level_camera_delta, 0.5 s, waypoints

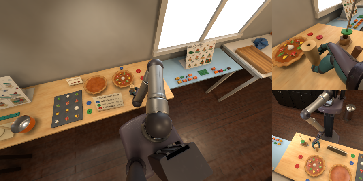R -33 914 538, -53 68 50, 68 0 73, 50, tips 15 14 125, 24 79 126, 6 79 126, -10 41 66, -21 39 60. Base. Camera 982, 0 86 51, 100 0 0

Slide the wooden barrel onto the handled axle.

R498503502500500500476t500513498i499490499m500490498r500500499l500500499 B500500500
